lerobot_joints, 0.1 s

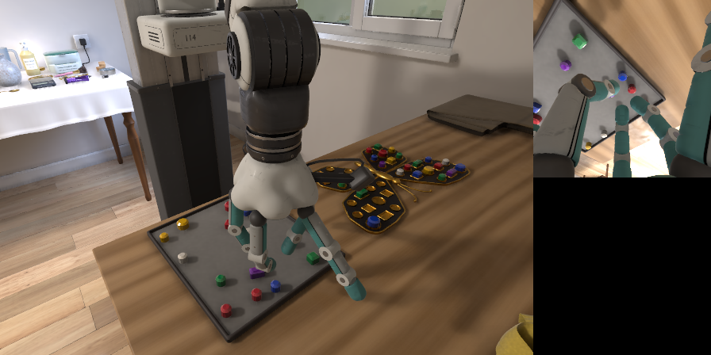R joints 18 60 73 0 48 78, 682 -196 81, 0 0 -100, -10 -99 0, 22, tips 0 -19 147, 113 -37 129, 11 15 147, -11 15 147, -112 -36 130. Torso joints 744. Camera 931 -385 385, -70 50 -52, 59 81 -2
{"j1.pos": 17.6, "j2.pos": 59.6, "j3.pos": 72.6, "j4.pos": 0.1, "j5.pos": 47.7, "j6.pos": 78.4, "grip.pos": 14, "thumb_x.pos": 0.0, "thumb_y.pos": -18.9, "thumb_z.pos": 146.8, "index_x.pos": 113.1, "index_y.pos": -36.6, "index_z.pos": 129.0, "middle_x.pos": 11.0, "middle_y.pos": 15.0, "middle_z.pos": 146.7, "ring_x.pos": -11.2, "ring_y.pos": 15.3, "ring_z.pos": 146.7, "little_x.pos": -112.3, "little_y.pos": -36.3, "little_z.pos": 129.6, "t1.pos": 744.3}

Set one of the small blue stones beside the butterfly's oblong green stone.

{"j1.pos": 17.6, "j2.pos": 60.4, "j3.pos": 72.2, "j4.pos": 0.1, "j5.pos": 47.3, "j6.pos": 78.4, "grip.pos": 14, "thumb_x.pos": 0.0, "thumb_y.pos": -19.4, "thumb_z.pos": 147.1, "index_x.pos": 113.2, "index_y.pos": -36.5, "index_z.pos": 129.1, "middle_x.pos": 10.9, "middle_y.pos": 16.0, "middle_z.pos": 147.6, "ring_x.pos": -11.4, "ring_y.pos": 15.3, "ring_z.pos": 146.7, "little_x.pos": -111.8, "little_y.pos": -36.1, "little_z.pos": 130.0, "t1.pos": 744.1}
